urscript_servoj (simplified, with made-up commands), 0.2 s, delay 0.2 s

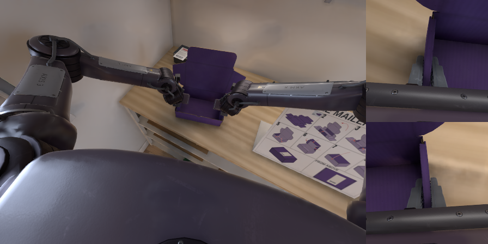R joints 93 22 -125 95 -45 -32 -21, 560 -84 39, 55 0 -83, 0 -100 0, 11. L joints 85 38 -114 101 -45 -38 -33, 551 149 39, 55 2 -83, 5 -100 1, 11. Torso joints 739. Base. Camera 108 17 631, 46 12 -88, 26 -97 0
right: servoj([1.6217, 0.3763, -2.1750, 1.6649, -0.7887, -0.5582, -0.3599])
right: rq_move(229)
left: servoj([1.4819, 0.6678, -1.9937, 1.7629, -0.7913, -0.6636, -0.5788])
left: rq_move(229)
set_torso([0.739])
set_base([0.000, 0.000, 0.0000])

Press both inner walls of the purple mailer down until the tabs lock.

right: servoj([1.5975, 0.3704, -2.2104, 1.6545, -0.7238, -0.5963, -0.3986])
right: rq_move(236)
left: servoj([1.4598, 0.6633, -2.0292, 1.7476, -0.7132, -0.6898, -0.6328])
left: rq_move(236)
set_torso([0.736])
set_base([0.000, 0.000, 0.0002])
